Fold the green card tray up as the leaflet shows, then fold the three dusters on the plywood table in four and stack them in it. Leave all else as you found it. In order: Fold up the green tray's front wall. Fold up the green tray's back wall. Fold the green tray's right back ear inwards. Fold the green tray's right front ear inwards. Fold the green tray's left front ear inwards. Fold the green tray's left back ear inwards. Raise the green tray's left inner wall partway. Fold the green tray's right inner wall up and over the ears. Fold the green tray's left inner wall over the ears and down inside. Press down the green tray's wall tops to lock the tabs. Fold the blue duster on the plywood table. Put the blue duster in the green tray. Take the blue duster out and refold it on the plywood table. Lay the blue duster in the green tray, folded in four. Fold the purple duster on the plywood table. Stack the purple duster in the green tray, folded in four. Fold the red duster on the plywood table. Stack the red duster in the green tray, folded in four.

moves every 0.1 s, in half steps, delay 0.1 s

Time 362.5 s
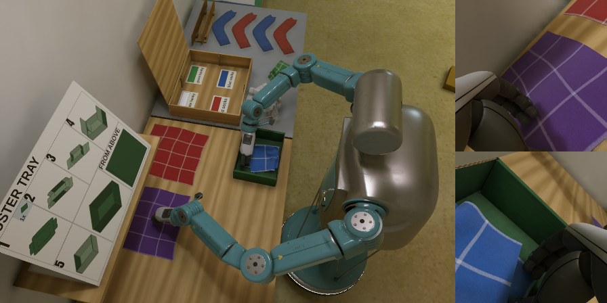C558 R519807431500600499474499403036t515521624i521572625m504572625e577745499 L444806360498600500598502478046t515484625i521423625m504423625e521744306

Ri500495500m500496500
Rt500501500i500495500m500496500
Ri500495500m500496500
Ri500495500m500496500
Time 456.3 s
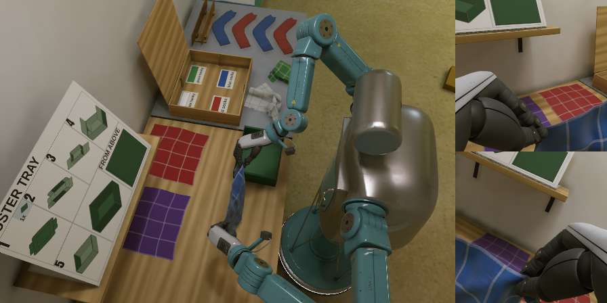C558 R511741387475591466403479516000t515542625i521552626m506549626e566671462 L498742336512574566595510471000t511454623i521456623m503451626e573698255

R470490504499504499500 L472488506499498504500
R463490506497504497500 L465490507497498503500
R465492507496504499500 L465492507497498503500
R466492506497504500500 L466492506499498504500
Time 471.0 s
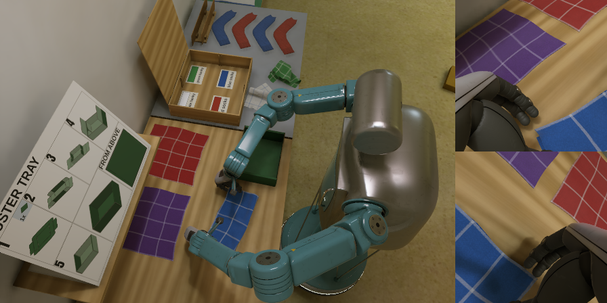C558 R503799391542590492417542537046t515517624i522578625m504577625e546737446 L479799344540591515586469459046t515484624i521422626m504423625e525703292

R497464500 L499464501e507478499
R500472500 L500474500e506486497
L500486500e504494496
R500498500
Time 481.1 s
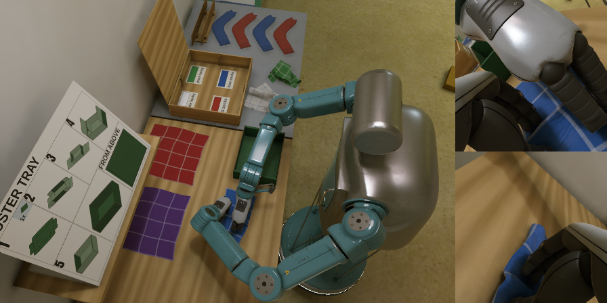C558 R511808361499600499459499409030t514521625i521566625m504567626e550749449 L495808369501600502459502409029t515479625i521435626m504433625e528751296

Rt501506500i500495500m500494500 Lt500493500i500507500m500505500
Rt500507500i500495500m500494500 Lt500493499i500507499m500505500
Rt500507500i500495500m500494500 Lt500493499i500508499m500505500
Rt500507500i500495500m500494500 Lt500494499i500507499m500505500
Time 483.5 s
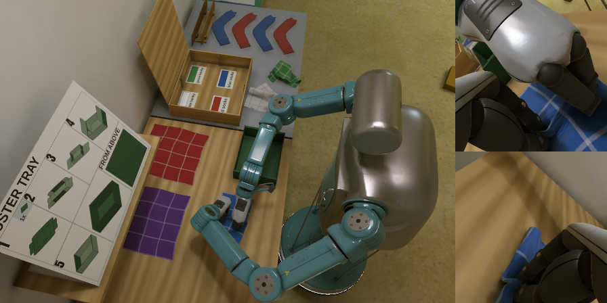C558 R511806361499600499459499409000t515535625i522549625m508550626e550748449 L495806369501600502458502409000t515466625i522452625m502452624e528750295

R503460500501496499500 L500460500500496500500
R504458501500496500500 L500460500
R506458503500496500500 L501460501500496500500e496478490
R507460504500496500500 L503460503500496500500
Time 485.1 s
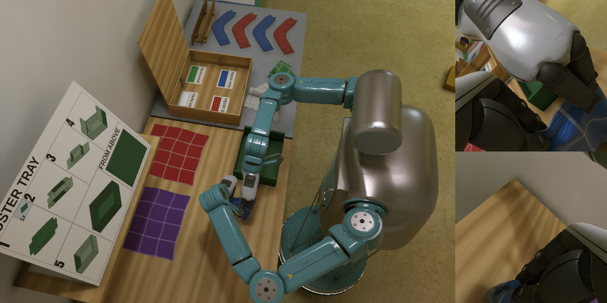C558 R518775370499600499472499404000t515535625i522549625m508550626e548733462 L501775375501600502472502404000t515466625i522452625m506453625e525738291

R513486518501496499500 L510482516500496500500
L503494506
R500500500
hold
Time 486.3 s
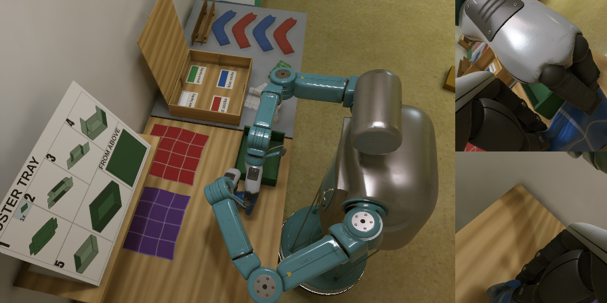C558 R521772374500600499475499403000t515535625i522549625m508550626e549731465 L503772379501600502475502403000t515466625i522452625m506453625e524737293

hold
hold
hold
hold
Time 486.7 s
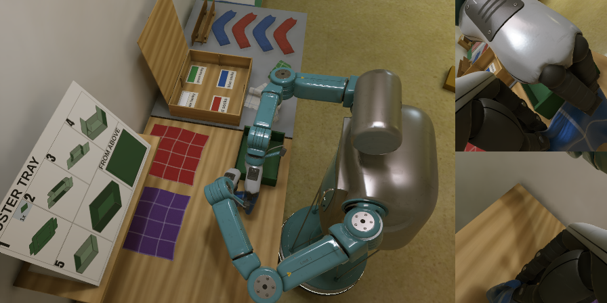C558 R521772374500600499475499403000t515535625i522549625m508550626e549731465 L503772379501600502475502403000t515466625i522452625m506453625e524737292

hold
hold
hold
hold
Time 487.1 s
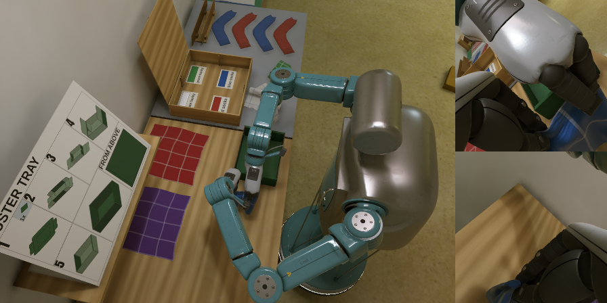C558 R521772374500600499475499403000t515535625i522549625m508550626e549731465 L503772379501600502475502403000t515466625i522452625m506453625e524737292

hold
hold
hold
R513502513500498500500 L510502513500498500500
R524504527 L523506525
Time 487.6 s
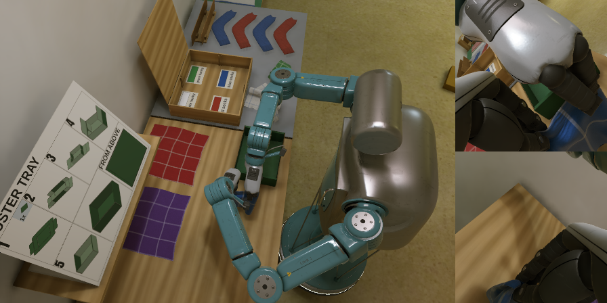C558 R521772374500600499475499403000t515535625i522549625m508550626e549731465 L503772379501600502475502403000t515466625i522452625m506453625e524737292

R530506535500498500500 L530506532500498500500e494498511
R528506534500498500500 L528506534500496500500
R526506534500496500500 L526506534
R523504534 L521504535500498500500
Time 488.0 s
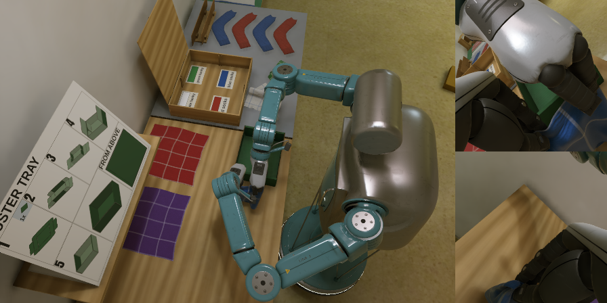C558 R525773379499600499476499403000t515535625i522549625m508550626e552732473 L508773384501600502476502403000t515466625i522452625m506453625e523737295

R520502537e517494534 L517502537
R517502537501498499500 L516500538501498501500
R516500538 L514502540
R516500541 L514502540
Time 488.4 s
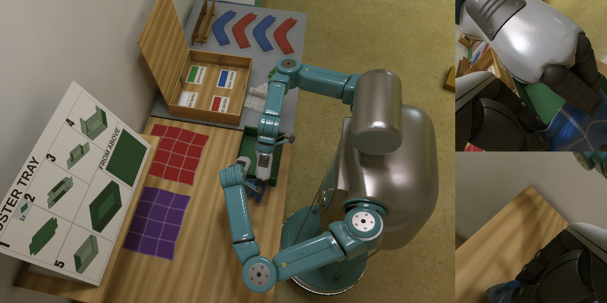C558 R530773388499600499478499402000t515535625i522549625m508550626e556732480 L513773392501600502478502402000t515466625i522452625m506453625e521738300

R514500542 L514500540
R513500541 L513500541
R514500540 L511500540
R513502541 L511502540
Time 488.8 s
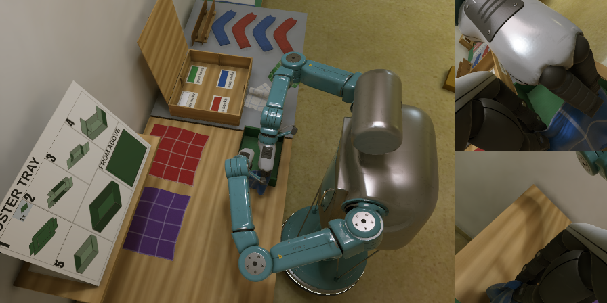C558 R533773396499600499479499402000t515535625i522549625m508550626e561732488 L516774401500600502479502402000t515466625i522452625m506453625e519739308

R511502540 L511502540
R511502540 L509502540
R509506540 L509506540
R510510541 L509510540
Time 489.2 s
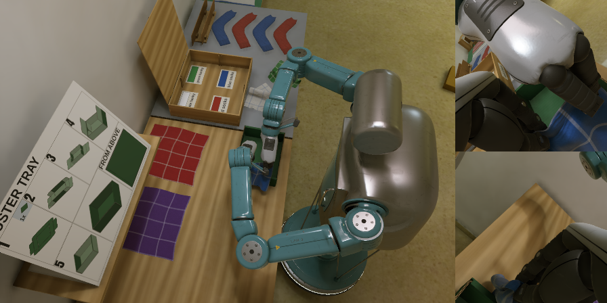C558 R536774405499600499478499402000t515535625i522549625m508550626e567733495 L518774409501600502479502402000t515466625i522452625m506453625e518739315

R509516540 L507516538
R510518538 L507520538
R509522537 L509522537e499504533
R510522535 L509522534
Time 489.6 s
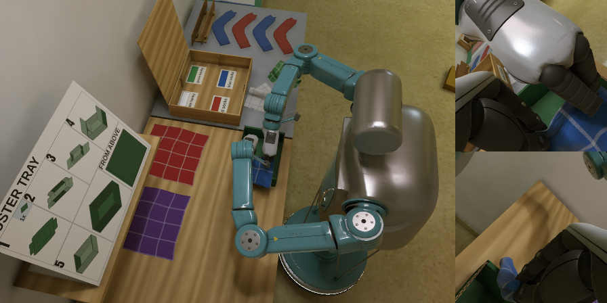C558 R538777413499600499478499402000t515535625i522549625m508550626e574734501 L520777418501600502479502402000t515466625i522452625m506453625e518741323

R510524533e530502521 L506524531
R507526530e528500517 L506528528
R506530525 L504530524
R506534525 L504534524
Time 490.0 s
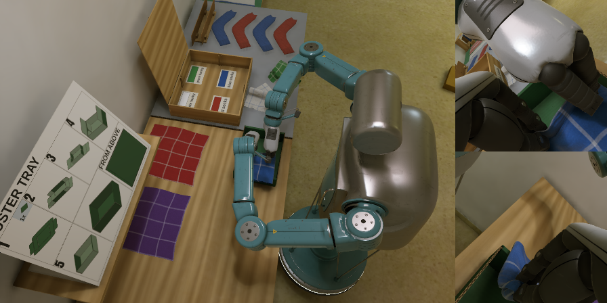C558 R539781419499600499479499402000t515535625i522549625m508550626e581735505 L522781424501600502479502402000t515466625i522452625m506453625e518742329

R504538524 L503536523
R504538524 L504536524
R507536524 L504536524
R507536524 L504536524
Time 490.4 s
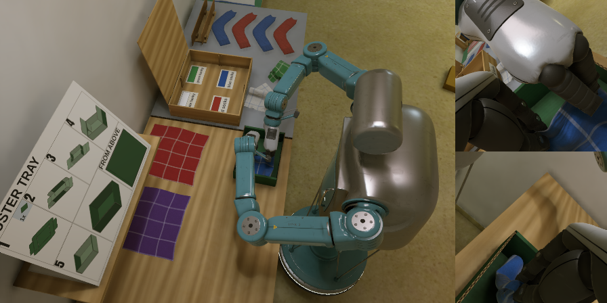C558 R541789425500600500479499402000t515535625i522549625m508550626e586738507 L523790430501600502479503402000t515466625i522452625m506453625e520746334

R506534525 L504534524
R504534524 L503534523
R506534525 L504532524
R507534527 L506532525
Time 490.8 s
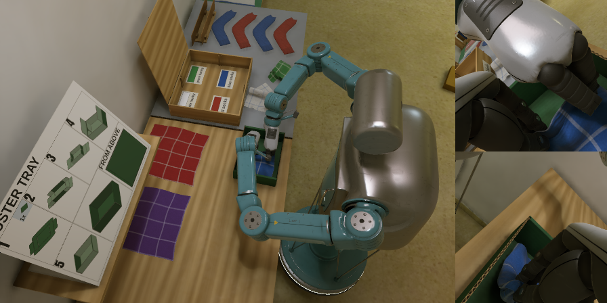C558 R542796430499600500479499402000t515535625i522549625m508550626e590740509 L524796434501600502479502402000t515466625i522452625m506453625e522750339

R507532527 L504532527
R507530530 L504530530
R509526534 L504524533
R509520534 L507516533
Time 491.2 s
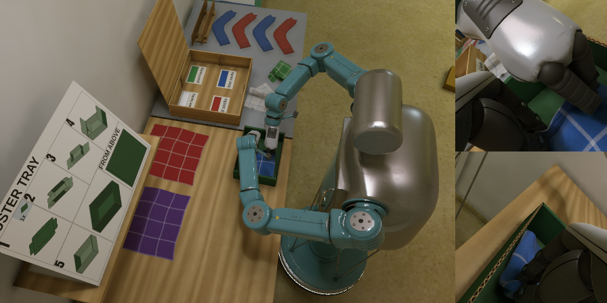C558 R543803436499600500479499402000t515535625i522549625m508550626e595741510 L525804440501600502479502402000t515466625i522452625m506453625e525753345

R506512523 L504510521
hold
hold
hold
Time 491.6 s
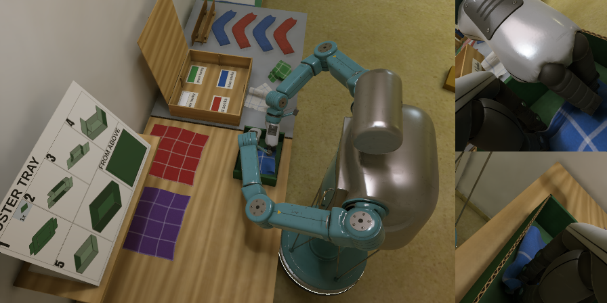C558 R544806441499600499479499402000t515535625i522549625m508550626e598741511 L527806445500600502479502402000t515466625i522452625m506452625e527753350

hold
R501500501t504529488i498484492m497491495 L500498500t503471488i497516492m498507496
Rt502514495i499498498m497501498 Lt501486494i499502498m498496498
R500498500t501496499i500513501m497514500 L497498500t500504499i500485500m498483500
Rt501490500i501518500m499515500 L497498500t500510500i500481500m500478502
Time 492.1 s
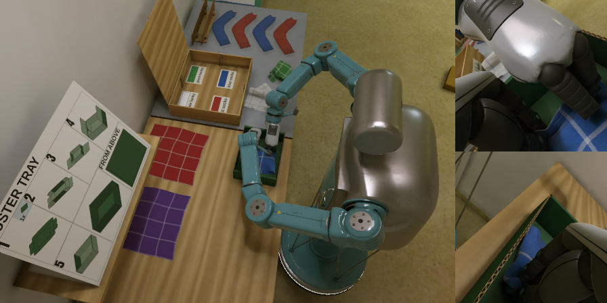C558 R544806441500600500479500402001t514536624i521552625m505552625e598741512 L527806445500600502479502402000t515464624i522450625m504449625e527753350

R499496499t501486500i500518499m499514499 L500496500t500514501i499480500m500482501
R500496500t500491501i500511500m499509500 Lt500509501i499489500m500492500
Rt500497500i500504500 L500496500t500503500i499497500m500499499
R500498500 L500496500i500501500
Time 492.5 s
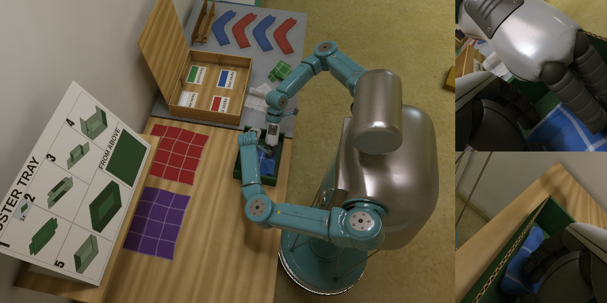C558 R544805441500600500478500402030t515524625i521570625m504568625e598740512 L526805445500600503479503402031t515476625i521430625m504430625e527753350

R500496500i500499500 Lm500501500
R500494500 L500496500
R500486500 L500484500
R500476500 L500474500
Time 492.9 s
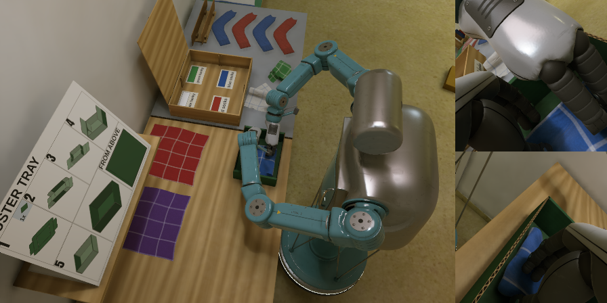C558 R544804441500600500478500402030t515525624i521569625m504569625e598740512 L526804445500600503479503402029t515475624i521431625m504431625e527753350

R499468501 L500468500
R497468500 L500468500
R499468499 L500468500e489480500
R501468499e499482504 L501470499e489478500
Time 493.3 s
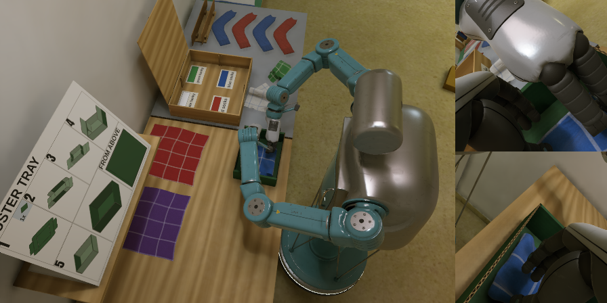C558 R544798441499600500478500402030t515525624i521569625m504569625e599738512 L526798445500600503479503402029t515475624i521431625m504431625e525750350

R500468500 L501470499
R500468500 L500468500
R500470500 L500468500
R499468499 L499468499
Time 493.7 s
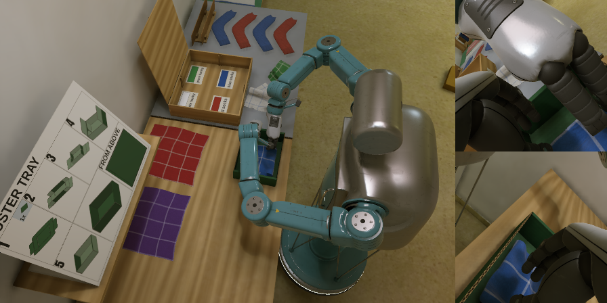C558 R544791441500600500478500402030t515525624i521569625m504569625e599735513 L526791445500600503479503402029t515475624i521431625m504431625e523746349

R500468497 L499468499
R500470497 L501470499
R500482500 L501482499
R500494500
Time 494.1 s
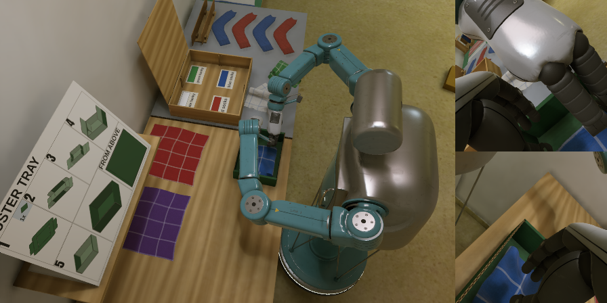C558 R544784440499600500478500402030t515525624i521569625m504569625e598733514 L526784445500600503479503402029t515475624i521431625m504431625e522743349

hold
hold
L474494475499490499500t500506500i500494500m500494500
L448490451497478500500t500509500i500491500m500491500
L435488438497472500500t500508500
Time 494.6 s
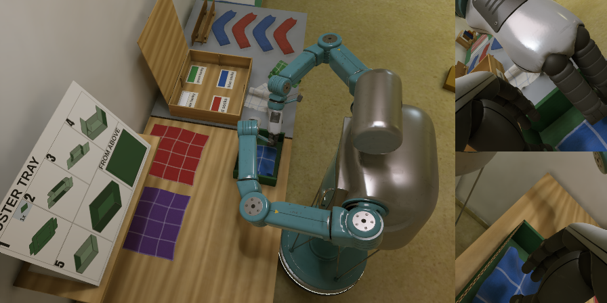C558 R544784441500600500478500402030t515525624i521569625m504569625e598732514 L523784441500600502484502401035t515478624i521428625m504428625e522742347

L438492438497472500500m500496500
L440494438497472500500
L440496438499472501500e490490439
L439498436500470500500
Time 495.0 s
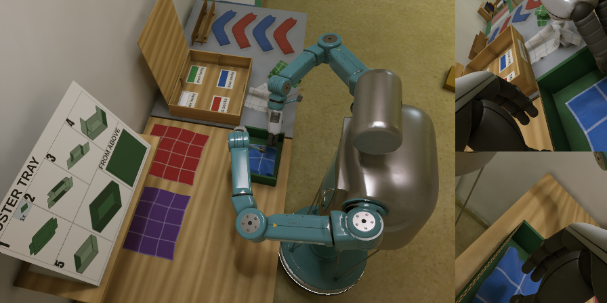C558 R544784440500600500478500402030t515525624i521569625m504569625e598732514 L511782430500600500502500400047t515484624i521422625m504422625e518741335

L439502434500468500500
L443504432499468499500
L443504432497468500500
L442504431499468501500
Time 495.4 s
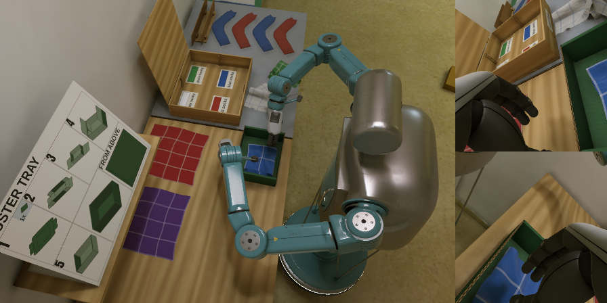C558 R544784440500600500478500402030t515525624i521569625m504569625e598732514 L498782416500600500524500403047t515484624i521422625m504422625e518741322

L442504431500468500500
L443506432500468500500
L442506434500466500500
L443508435500466500500e507492462
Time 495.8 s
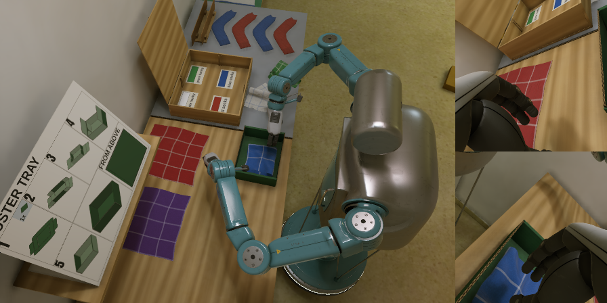C558 R544784440500600500478500402030t515525624i521569625m504569625e598732514 L485783400500600500549500413047t515484624i521422625m504422625e519741311

L443508435500468500500
L443508438499468501500
L440510441499468501500
L440512444500468500500
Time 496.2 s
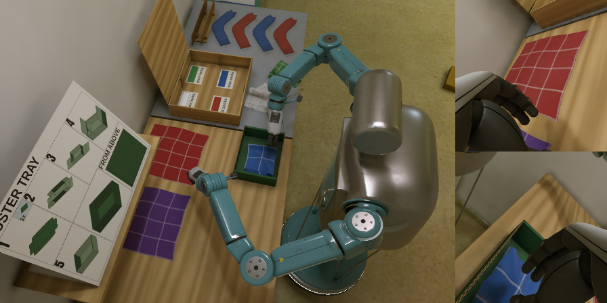C558 R544784440500600500478500402030t515525624i521569625m504569625e598732514 L474785388500600500567500425047t515484624i521422625m504422625e521740304

L439514445500466500500
L436518445500466503500
L435522446500466503500
L433528448501466501500
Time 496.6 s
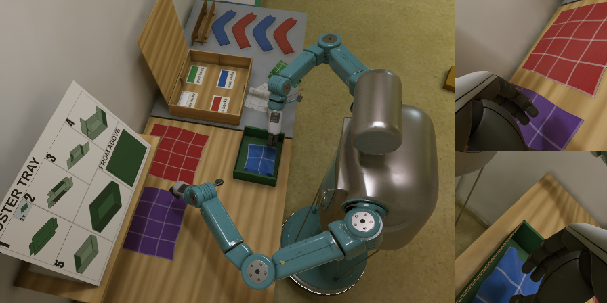C558 R544784440500600500478500402030t515525624i521569625m504569625e598732514 L459788374500600500584501446047t515484624i521422625m504422625e521741302

L436532453501468501500
L442538459499468501500
L448542465499468501500
L458554472500472503500
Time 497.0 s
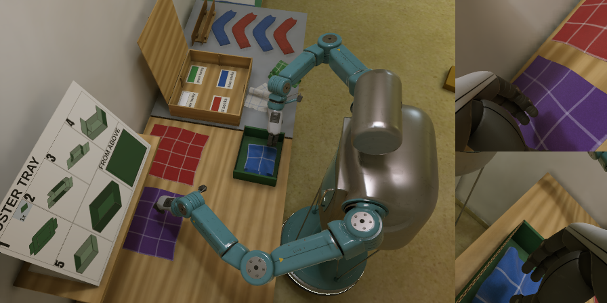C558 R544784440500600500478500402030t515525624i521569625m504569625e598732514 L446795365499600500595501468047t515484624i521422625m504422625e521743305

L466562477500480503500e499518530
L480544489500490503500
hold
hold
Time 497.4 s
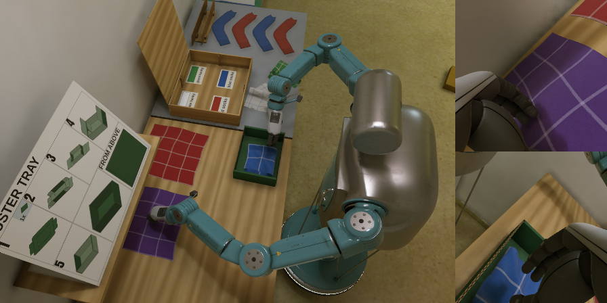C558 R544784440500600500478500402030t515525624i521569625m504569625e598732514 L439805361498600501598502480047t515484624i521422625m504422625e521746311

hold
hold
L500506500
L500510500
L500512500
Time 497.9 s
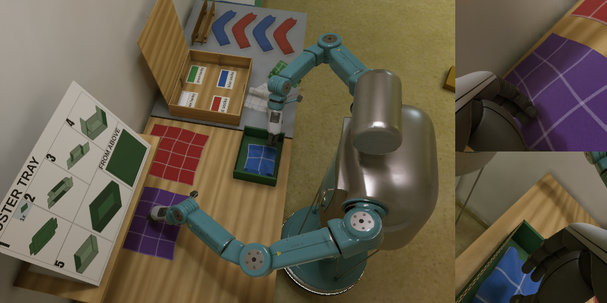C558 R544784440500600500478500402030t515525624i521569625m504569625e598732514 L440806361498600501598502480047t515484624i521422625m504422625e521746311

L500512500
L500512500
L500510503
L500506503
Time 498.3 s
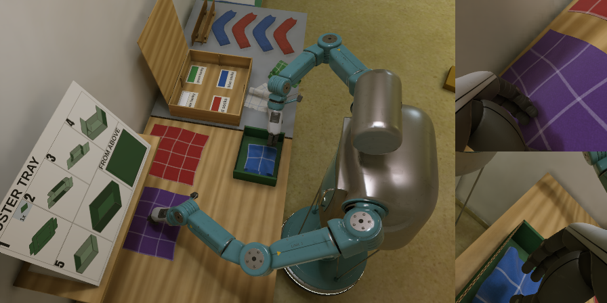C558 R544784440500600500478500402030t515525624i521569625m504569625e598732514 L440808361498600501598502480047t515484624i521422625m504422625e521748311

L500506500
hold
hold
L514506497
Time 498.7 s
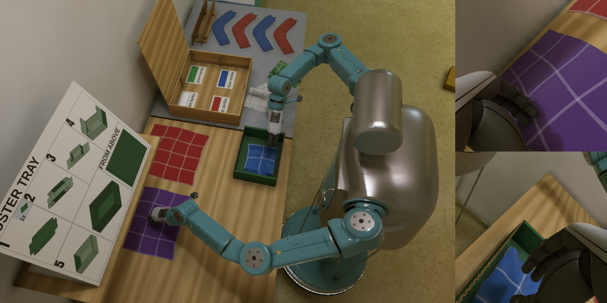C558 R544784440500600500478500402030t515525624i521569625m504569625e598732514 L439808361498600501598502480047t514485624i521422625m504422625e521748312

L528506494t502499500
L535506493
L535506493
L535506496t501503501
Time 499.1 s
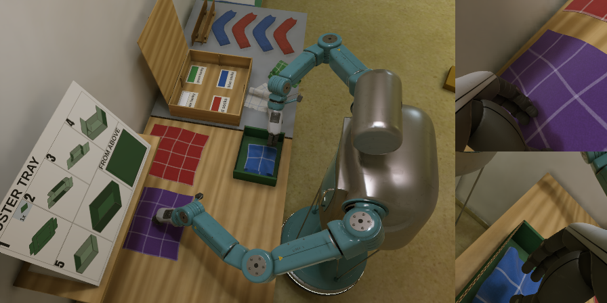C558 R544784440500600500478500402030t515525624i521569625m504569625e598732514 L445808360498600501598502480044t516482624i521422625m504422625e523749307

L537506494
L535506493499502499500t500504501
L535506493t500504500
L535506493t499504500
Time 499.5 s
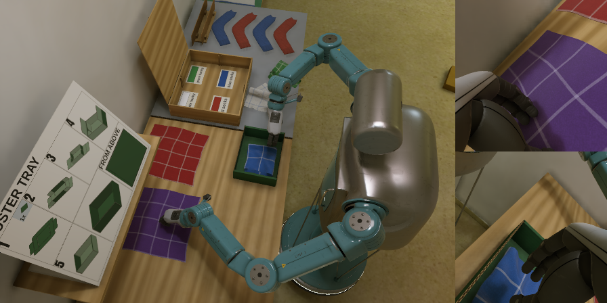C558 R544784440500600500478500402030t515525624i521569625m504569625e598732514 L452808359498600500598502479045t516482625i521422625m504422625e525750301

L535506493t499504500e511498472
L535506493t499504500
L534506494500502500500
L524506496
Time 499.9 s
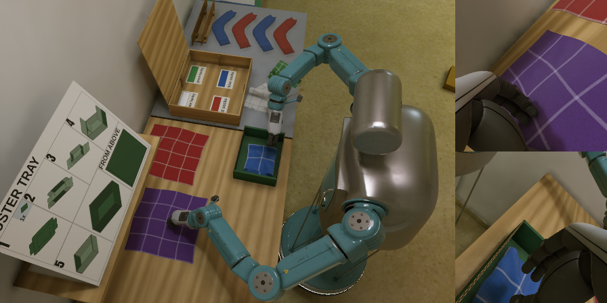C558 R544784440500600500478500402030t515525624i521569625m504569625e598733514 L459808358498600500598502479047t515484624i521422625m504422625e527749296

hold
hold
L501506499
hold
L511506497t500502501
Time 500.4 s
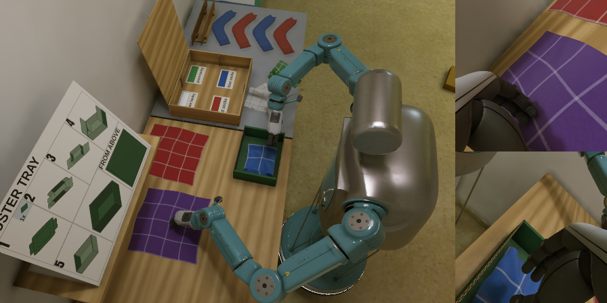C558 R544784440500600500478500402030t515525624i521569625m504569625e598733514 L460808358498600500598502478048t515485624i521422625m504422625e528750294

L527506496
L538506493500502500500
L542506494
L542506494500502500500t501502500
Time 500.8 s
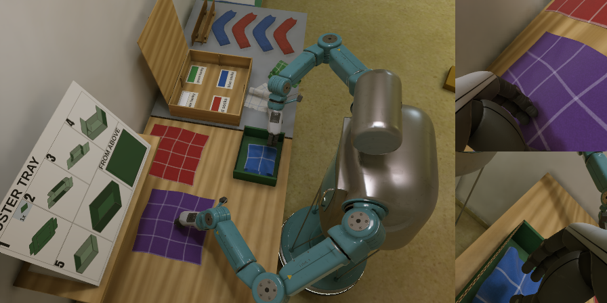C558 R544784440500600500478500402030t515525624i521569625m504569625e598733514 L466808357497600501597503477047t515484625i521422625m504422625e530750291

L542506494
L542506494499502499500
L544506496
L542506497500502500500
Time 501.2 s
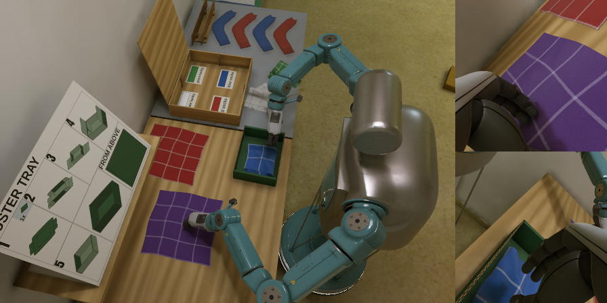C558 R544784440500600500478500402030t515525624i521569625m504569625e598733514 L473808356498600501597502476047t515484625i521422625m504422625e533750286

L541506496500502500500
L542506494e513494482
L544506496500502500500t500503500
L544506496500504500500
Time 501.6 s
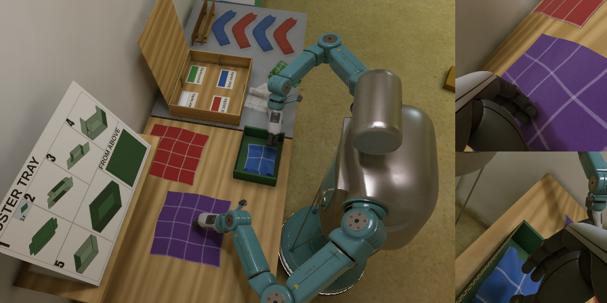C558 R544784440500600500478500402030t515525624i521569625m504569625e598732514 L482808356497600500597503475047t515484625i521422625m504422625e536750282

L542506497
L542506497
L542506497500502497500
L542506497
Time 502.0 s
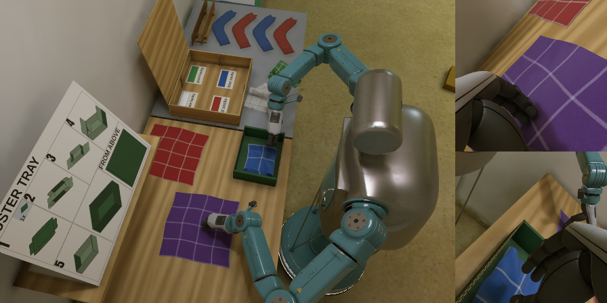C558 R544784440500600500478500402030t515525624i521569625m504569625e598732514 L490808355497600501596503473047t515484624i521422625m504422625e538750279

L544506496500502500500
L535506499
L518506499
hold
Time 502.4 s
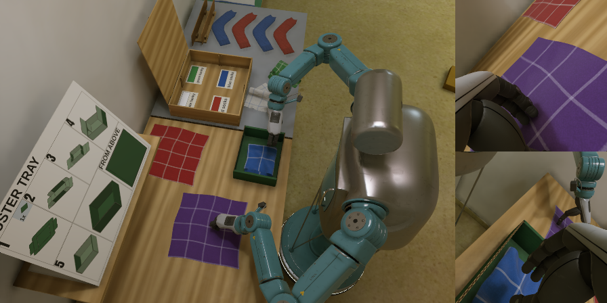C558 R544784440500600500478500402030t515525624i521569625m504569625e598732514 L498808355498600501596503472047t515484624i521422625m504422625e541750277

Lt501502500
hold
R496498496500502500500t500497500i500503500m500503500 L503504497
R482494479500514500500t500492500i500508500m500509500 L501492499
R466488460500526500500t500491500i500509500 L501480499
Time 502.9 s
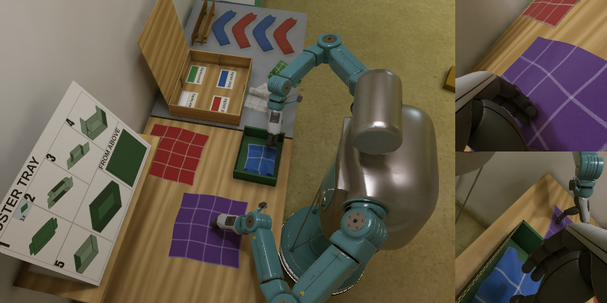C558 R544784440500600500477500403033t515523624i521571625m504571625e598732513 L498808355498600501596502472047t515485624i521422625m504422625e541750277

R459488451500532500500i500506500 L499474499
R455488449500534500500 L496478499t499499500
R456492451500534500500e446500475 L492480494500498500500
R456494451499534501500 L489484492500496500500
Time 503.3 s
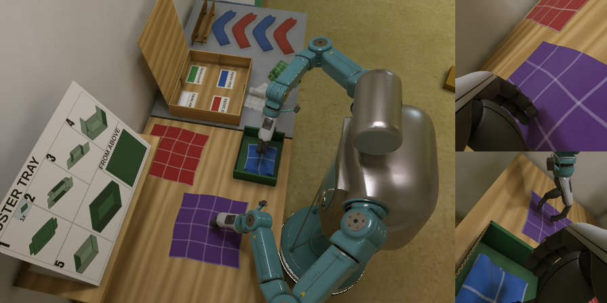C558 R535781430500600500455500411048t515516624i521578625m504578625e589734510 L498804354498600501596502472048t515486624i521422625m504422625e541748276

R456496451499534501500 L487486487500496500500t500499500
R455496452500534500500 L484488484500496500500
R455496452500534500500 L482488479500496500500
R456498453501532501500 L480490477500496500500
